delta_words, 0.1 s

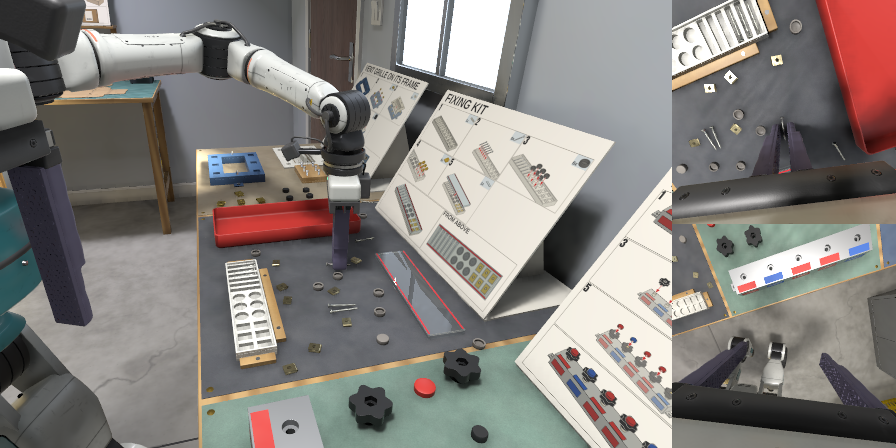R -197 199 189, 0 100 0, -16 0 -99, 128. L 17 398 672, 0 100 0, -5 0 100, 13. Base. Camera 412, 1 44 90, 100 -3 0

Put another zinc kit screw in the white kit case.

R right 0 L down 1 tipaway 0 close 13 B500500500
